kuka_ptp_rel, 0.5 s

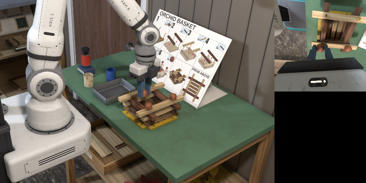R joints 19 6 137 -1 38 -119, 373 -111 143, -1 -1 -100, 98 18 -1, 25. Torso joints 492. Base. Camera -320 -975 828, 52 68 -53, 81 -59 3

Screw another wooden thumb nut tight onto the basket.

PTP_REL {A1 -13.77, A2 -0.03, A3 3.46, A4 -0.44, A5 -3.39, A6 -29.98}
GRIP(0.0)
